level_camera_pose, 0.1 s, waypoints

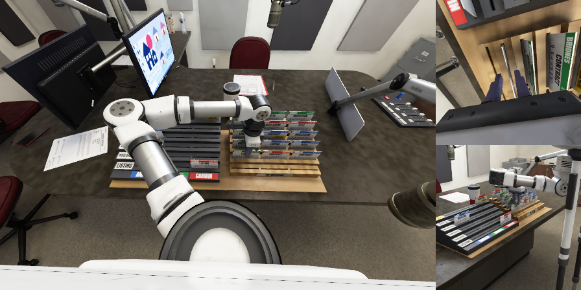R 126 509 365, 0 100 0, 3 0 100, 26. Base. Head 2 52. Camera 634, 0 79 61, 100 0 0
R531627341500600500503500600026 B500500500 E500500

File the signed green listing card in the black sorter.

R531633341501600501502499600026 E499500
